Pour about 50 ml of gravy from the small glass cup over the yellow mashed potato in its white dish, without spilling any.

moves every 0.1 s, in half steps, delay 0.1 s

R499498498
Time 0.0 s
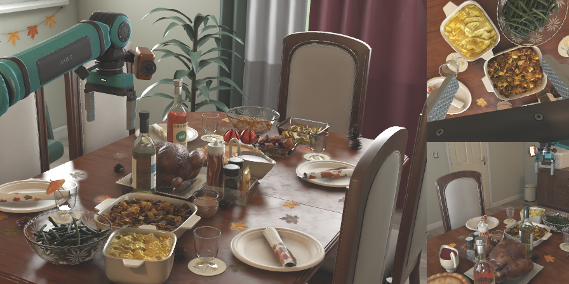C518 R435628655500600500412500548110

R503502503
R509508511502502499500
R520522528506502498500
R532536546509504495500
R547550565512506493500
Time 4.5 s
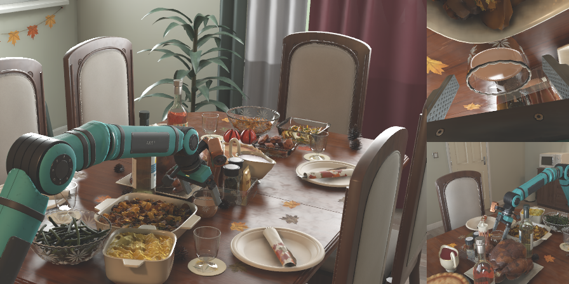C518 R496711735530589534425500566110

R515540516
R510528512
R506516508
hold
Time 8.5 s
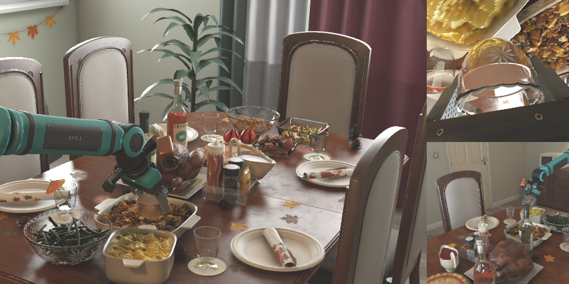C518 R460685657531588535425499566082

R444520383
R450520397
R461518421
R473514445
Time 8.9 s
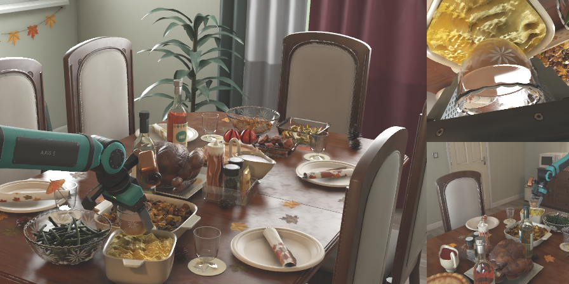C518 R452689639531588535425499566082

R485508469
hold
hold
hold
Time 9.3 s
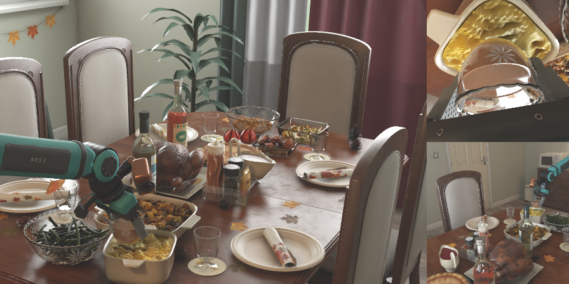C518 R450690636530589535425500566082

hold
R496494495492500506500
R494492492484500513500
R491492489474500521500
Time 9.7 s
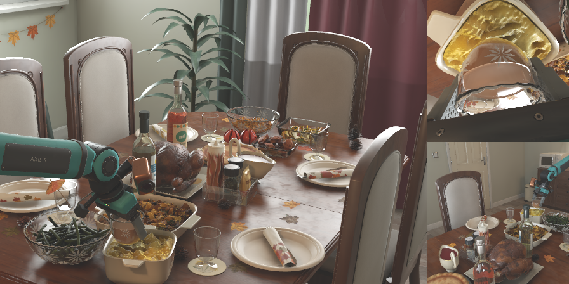C518 R450690635528590532425500566082

R488492489469500528500
R487494487464500532500
R487494487462500533500
R490494488464500532500
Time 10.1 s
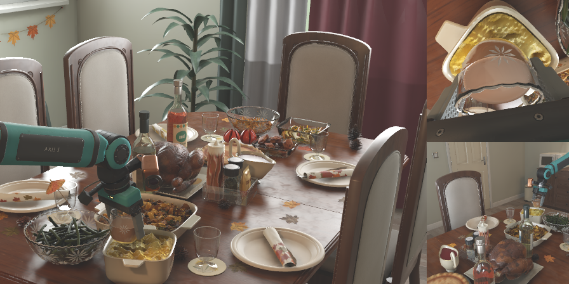C518 R448690633513598514425500566082

R491494489466500531500
R492496491470500527500
R494496492472500525500
R494498492476500522500
